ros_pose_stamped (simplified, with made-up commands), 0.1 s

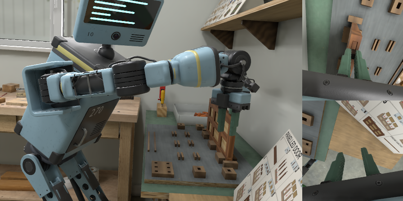R 646 -178 271, 0 0 -100, 82 -57 0, 35. L 639 191 257, 0 0 -100, -94 -35 0, 9. Base. Camera 700 -1040 504, -33 93 -18, 94 35 6
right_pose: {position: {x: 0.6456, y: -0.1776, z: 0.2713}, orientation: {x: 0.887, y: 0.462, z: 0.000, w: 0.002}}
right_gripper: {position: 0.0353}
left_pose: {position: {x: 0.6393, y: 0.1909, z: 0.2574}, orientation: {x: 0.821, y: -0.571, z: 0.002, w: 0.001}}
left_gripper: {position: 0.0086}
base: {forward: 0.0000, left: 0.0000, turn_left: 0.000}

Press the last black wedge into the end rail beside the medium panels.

right_pose: {position: {x: 0.6460, y: -0.1776, z: 0.2708}, orientation: {x: 0.887, y: 0.462, z: -0.001, w: 0.002}}
left_pose: {position: {x: 0.6395, y: 0.1909, z: 0.2455}, orientation: {x: 0.821, y: -0.571, z: 0.001, w: 0.001}}
left_gripper: {position: 0.0000}
base: {forward: -0.0001, left: 0.0000, turn_left: 0.000}
